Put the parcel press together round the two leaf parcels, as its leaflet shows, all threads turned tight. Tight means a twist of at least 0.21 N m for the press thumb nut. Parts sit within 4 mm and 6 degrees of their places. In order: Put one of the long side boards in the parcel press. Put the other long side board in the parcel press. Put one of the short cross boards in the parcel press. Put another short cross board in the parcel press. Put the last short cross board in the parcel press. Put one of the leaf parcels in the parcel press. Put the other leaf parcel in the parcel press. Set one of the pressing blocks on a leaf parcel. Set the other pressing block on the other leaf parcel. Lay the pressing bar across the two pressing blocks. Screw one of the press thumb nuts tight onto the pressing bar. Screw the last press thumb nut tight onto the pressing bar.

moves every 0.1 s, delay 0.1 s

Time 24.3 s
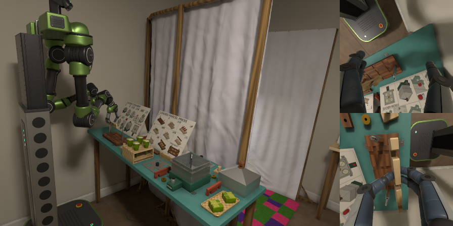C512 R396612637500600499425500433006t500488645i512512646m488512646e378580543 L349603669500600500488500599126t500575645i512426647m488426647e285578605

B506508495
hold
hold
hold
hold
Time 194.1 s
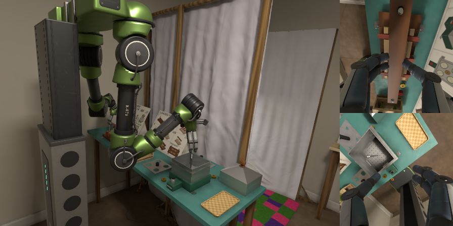C512 R534586474513599509510508401069t500456645i512543647m488542647e462580426 L395622654498600497577504564026t500521645i512478646m488478646e393568559

L500503498
L500503498
L500502499
L500502499501501500500
L500502499
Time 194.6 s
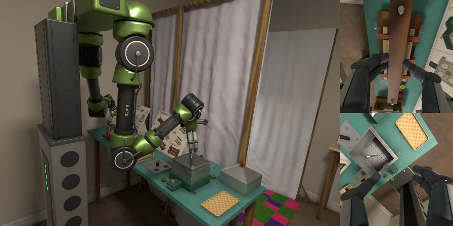C512 R534586474513599509510508401069t500456645i512543647m488542647e462580426 L395624654498600497577503564026t500521645i512478646m488478646e393568559

L500503499
L500504498
hold
hold
L500503498
L500502498m500520493
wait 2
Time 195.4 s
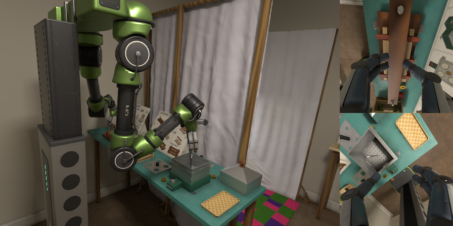C512 R535586474513599509510508401069t500456645i512543647m488542647e462580426 L395624654498600498577502564026t500521645i512478646m488478646e393568559

hold
hold
hold
L500501498
hold
L500502498
L500499499
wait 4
L501499500500500501500
L501500500499500501500
L498500500
L495500500
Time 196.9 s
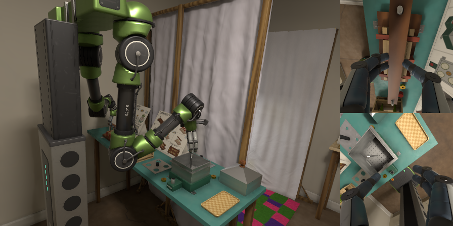C512 R534586474513599509510508401069t500456645i512543647m488542647e462580426 L395624655498600497577504564026t500521645i512478646m488478646e393568559

L496500498
L498501497
L499501500
L499501503
L499503502
